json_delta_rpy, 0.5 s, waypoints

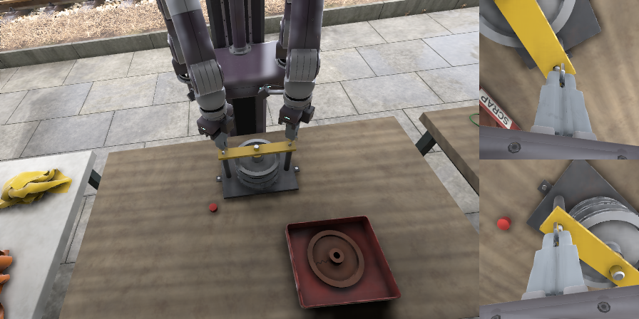R 409 -101 197, 0 0 -100, -77 64 0, 3. L 405 109 197, -1 0 -100, -77 64 1, 3. Base. Camera 855 -45 716, -59 -1 -81, 9 99 -8

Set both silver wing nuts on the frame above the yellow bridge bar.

{"right": {"position": {"x": -1.0, "y": 0.0, "z": -18.7}, "rotation": {"roll": -0.3, "pitch": -0.2, "yaw": 0.0}, "grip": 0.00}, "left": {"position": {"x": 1.0, "y": -0.6, "z": -18.1}, "rotation": {"roll": -0.1, "pitch": -0.1, "yaw": 0.0}, "grip": 0.00}}
